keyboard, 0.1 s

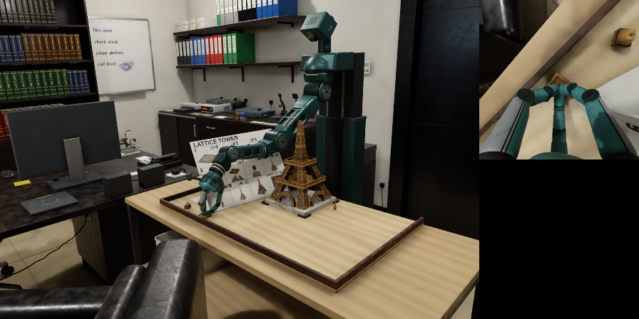R -156 560 1308, -27 96 -11, 50 24 84, 0, tips 0 -8 152, 7 4 152, -6 3 152. Base. Camera 594, -1 26 96, 100 4 0

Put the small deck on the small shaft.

> d6 s2
